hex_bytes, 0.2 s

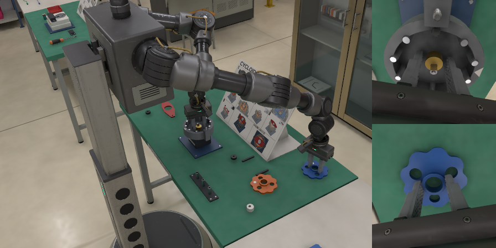R 419 1094 1147, 0 100 0, -65 0 76, 36. L -38 1016 1369, -3 99 10, -96 0 -29, 36. Base. Camera 1116, -5 59 81, 100 9 0

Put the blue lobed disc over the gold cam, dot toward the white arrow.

8008008007F7802801C2F800800800800800800AD2800800800
